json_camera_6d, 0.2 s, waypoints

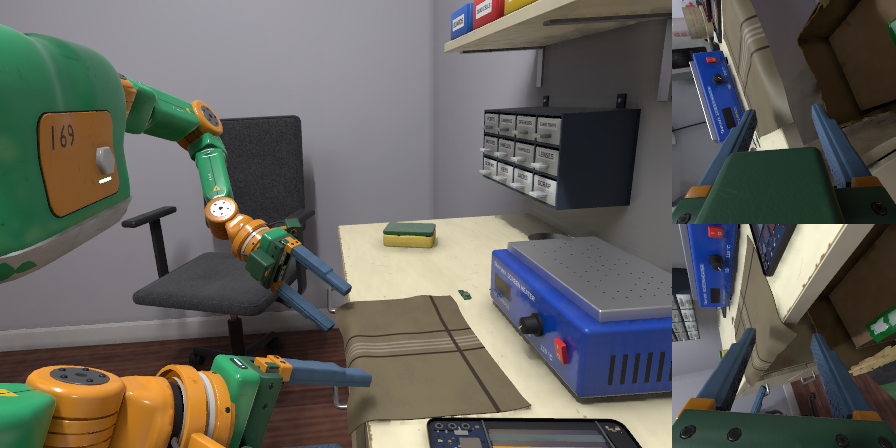R 8 174 406, 71 26 65, -31 95 -5, 60. L -4 114 628, 76 54 -36, -33 81 49, 60. Camera 1017, -6 -96 -26
{"right": {"position": [0.008, 0.174, 0.406], "rotation": [0.631, 0.169, -0.757, -0.309, 0.950, -0.045], "gripper": 0.060}, "left": {"position": [-0.004, 0.114, 0.628], "rotation": [-0.556, 0.251, -0.792, -0.334, 0.805, 0.490], "gripper": 0.060}}

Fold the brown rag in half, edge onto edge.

{"right": {"position": [0.015, 0.170, 0.411], "rotation": [0.631, 0.170, -0.757, -0.293, 0.956, -0.029], "gripper": 0.057}, "left": {"position": [0.004, 0.112, 0.622], "rotation": [-0.556, 0.250, -0.793, -0.317, 0.818, 0.480], "gripper": 0.056}}
